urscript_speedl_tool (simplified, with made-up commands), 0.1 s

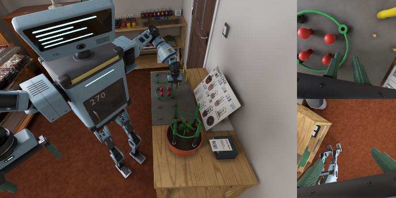R -348 414 153, 2 100 -2, -70 0 -72, 110. L 146 899 989, 0 100 0, 100 0 0, 28. Base. Camera 973, -6 72 69, 100 9 0

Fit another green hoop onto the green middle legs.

right: speedl(in_tool([0.000, 0.000, 0.000, 0.00, 0.00, 0.00]), a=5)
right: rq_move(0)
left: speedl(in_tool([0.001, 0.002, 0.110, 0.00, 0.00, 0.00]), a=5)
left: rq_move(189)
set_base([0.000, 0.000, 0.00])
